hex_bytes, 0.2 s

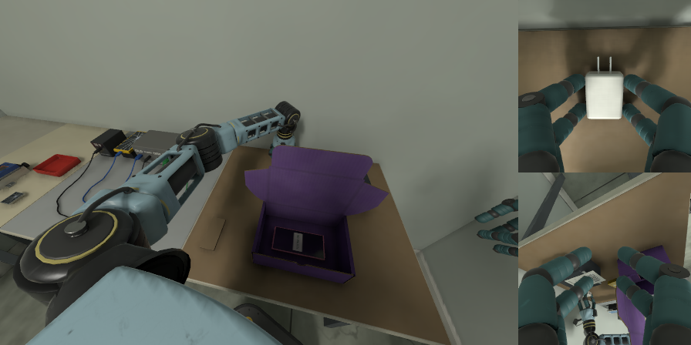R 459 323 151, -35 90 24, -62 -4 -78, 26, tips 19 -21 131, 19 21 131, -19 21 131, -19 -21 131. L 100 489 570, 5 98 18, 97 0 -24, 38, tips 19 27 131, 19 -28 132, -19 -28 131, -19 28 131. Base. Camera 511, 0 71 70, 100 0 0

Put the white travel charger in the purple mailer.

800800800800800800C41800800800800800800800800800800800800800800800800800800CD28007D47F78008457EA80084A7EA8007AD7E9800800800
